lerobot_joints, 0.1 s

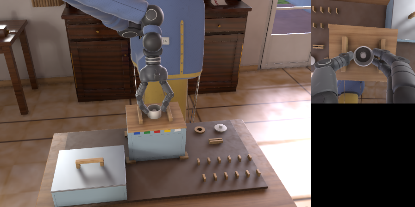R joints 132 35 -121 119 -68 11 -101, 734 -168 208, 29 -1 -96, 1 -100 1, 49, tips 0 -37 176, 15 35 178, -15 35 178. Torso joints 507. Base. Camera 1803 -281 893, -84 9 -53, 11 99 -1
{"j1.pos": 132.1, "j2.pos": 35.1, "j3.pos": -120.6, "j4.pos": 118.8, "j5.pos": -67.7, "j6.pos": 10.5, "j7.pos": -100.5, "grip.pos": 32, "thumb_x.pos": 0.0, "thumb_y.pos": -36.8, "thumb_z.pos": 176.1, "index_x.pos": 15.2, "index_y.pos": 34.8, "index_z.pos": 177.8, "middle_x.pos": -15.2, "middle_y.pos": 35.2, "middle_z.pos": 177.9, "t1.pos": 507.3, "forward.pos": 0.0, "left.pos": 0.0, "turn_left.pos": 0.0}

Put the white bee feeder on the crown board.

{"j1.pos": 131.9, "j2.pos": 35.1, "j3.pos": -120.6, "j4.pos": 118.8, "j5.pos": -67.6, "j6.pos": 10.3, "j7.pos": -100.5, "grip.pos": 31, "thumb_x.pos": 0.0, "thumb_y.pos": -36.8, "thumb_z.pos": 176.0, "index_x.pos": 15.2, "index_y.pos": 34.9, "index_z.pos": 177.8, "middle_x.pos": -15.2, "middle_y.pos": 35.3, "middle_z.pos": 177.9, "t1.pos": 507.3, "forward.pos": 0.0, "left.pos": 0.0, "turn_left.pos": 0.0}
